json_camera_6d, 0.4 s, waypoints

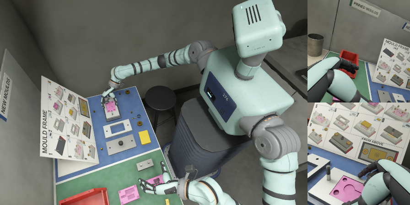R -264 17 1017, 15 92 37, -94 24 -22, 42, tips 13 2 104, 13 76 105, 5 37 62. L -7 256 622, -51 -36 78, 79 -55 26, 81, tips 13 10 103, 18 -89 104, 3 -89 105. Base. Camera 1682, 4 -59 -81
{"right": {"position": [-0.264, 0.017, 1.017], "rotation": [0.293, 0.316, -0.902, -0.945, 0.240, -0.223], "gripper": 0.042, "thumb": [0.013, 0.002, 0.104], "index": [0.013, 0.076, 0.105], "middle": [0.005, 0.037, 0.062]}, "left": {"position": [-0.007, 0.256, 0.622], "rotation": [-0.342, -0.751, -0.565, 0.791, -0.554, 0.258], "gripper": 0.081, "thumb": [0.013, 0.010, 0.103], "index": [0.018, -0.089, 0.104], "middle": [0.003, -0.089, 0.105]}, "base": [0.000, 0.000, 0.000]}

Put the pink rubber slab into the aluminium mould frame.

{"right": {"position": [-0.265, 0.004, 1.003], "rotation": [0.293, 0.316, -0.902, -0.945, 0.240, -0.223], "gripper": 0.039, "thumb": [0.013, 0.004, 0.104], "index": [0.013, 0.076, 0.105], "middle": [0.005, 0.037, 0.062]}, "left": {"position": [-0.008, 0.257, 0.622], "rotation": [-0.342, -0.750, -0.566, 0.792, -0.554, 0.257], "gripper": 0.081, "thumb": [0.013, 0.010, 0.103], "index": [0.018, -0.089, 0.104], "middle": [0.003, -0.089, 0.105]}, "base": [0.000, 0.000, 0.000]}
